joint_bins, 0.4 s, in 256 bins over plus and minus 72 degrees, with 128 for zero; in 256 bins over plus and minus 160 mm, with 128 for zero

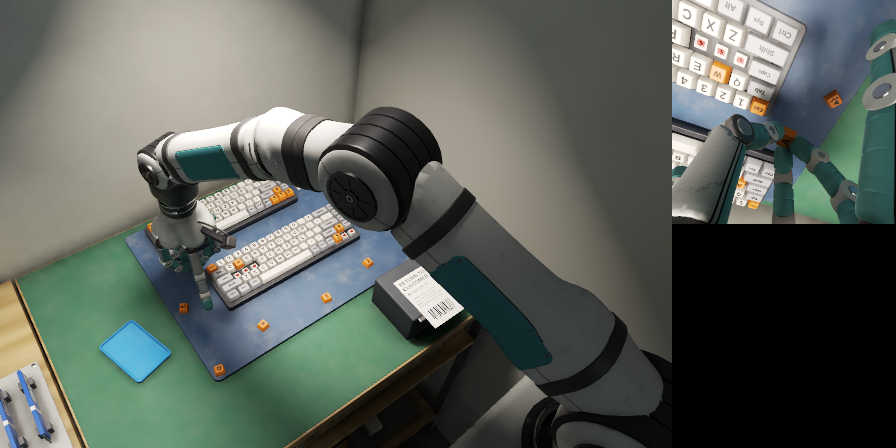R joints -14 58 67 0 55 -43, 717 171 77, 0 0 -100, 54 84 0, 10, tips 0 -13 146, 101 -33 139, 8 11 146, -8 10 145, -101 -32 139. Torso joints 763. Base. Camera 107 382 895, 48 -45 -75, -63 -77 5

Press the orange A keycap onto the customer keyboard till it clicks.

132 121 142 128 121 54 0 128 128 128 124 129 130 128 128 128 128 128 128 135 130 132 128 128 128 128
